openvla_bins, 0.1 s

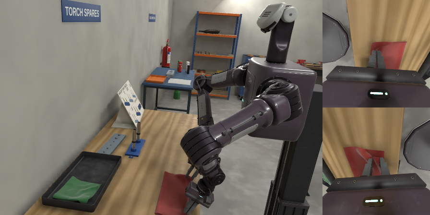R 146 352 1349, -48 81 33, 87 50 2, 20. L 110 432 1109, -48 81 33, -86 -50 -2, 3. Base. Camera 775, 7 -95 -32

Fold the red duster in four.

128 128 128 127 128 128 57 128 128 128 128 128 128 57 128 128 128
